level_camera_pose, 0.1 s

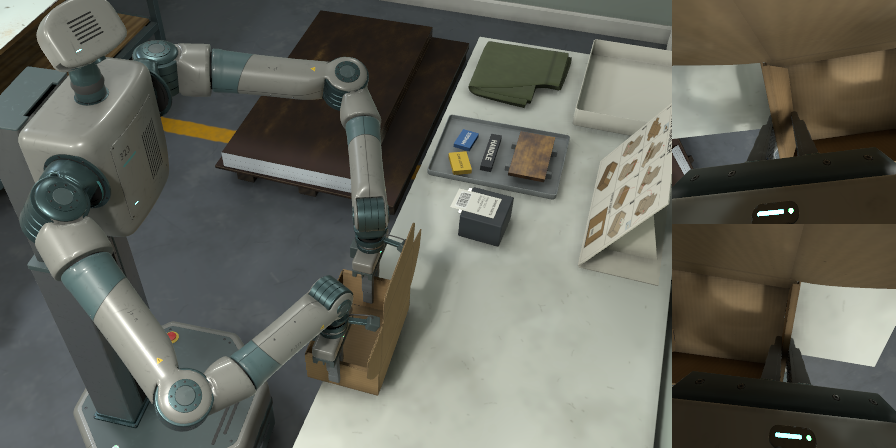R -57 1450 986, 0 100 0, -32 0 -95, 9. L 27 1450 1214, -1 100 -1, -33 -1 -94, 27. Base. Camera 2290, -3 71 71, 100 4 0
R486862496500600500468500405009 L507863553499600499467499406027 B500500500

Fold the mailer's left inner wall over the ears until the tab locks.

R486863496500600500468500405006 L507863554500600500467500406021
